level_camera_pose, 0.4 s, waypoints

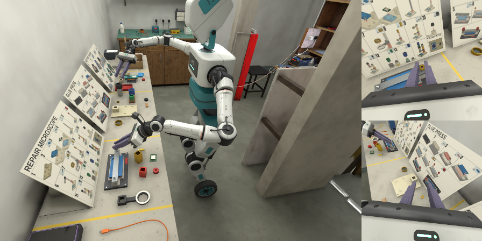R -394 551 1205, -30 64 -71, -92 0 39, 39. L -283 669 657, -80 60 4, 5 0 100, 17. Base. Camera 1596, 3 60 80, 100 -5 0
R401638551470564429408500539039 L429667414420560504505500600017 B500500500

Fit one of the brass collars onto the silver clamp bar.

L429668415420560503504500600000
